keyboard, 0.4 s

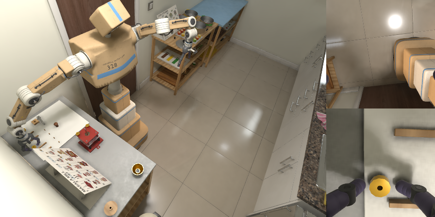R -787 1279 559, 0 100 0, 57 0 82, 37, tips 0 -27 146, 0 26 147. L 263 902 1177, 0 100 0, -64 0 -77, 126, tips 0 75 146, 0 -74 147. Base. Camera 1305, 8 79 60, 99 -10 0

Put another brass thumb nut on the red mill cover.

R> x9 thumb 0 4 0 index 0 -5 0
